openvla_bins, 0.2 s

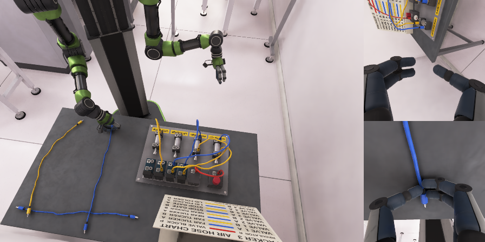R -413 50 1207, -2 51 86, -100 -8 3, 1, tips 0 -12 128, 12 4 130, -12 9 129. L 220 -212 1147, 17 98 -3, 0 3 100, 31, tips 0 24 129, 12 -24 130, -12 -24 130. Base. Camera 1073, 2 -51 -86

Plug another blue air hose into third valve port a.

127 124 122 128 128 128 0 128 128 128 128 128 129 128 128 128 128 128 128 128 128 128 63 128 128 128 128 128 128 128 128 128 128 128 128
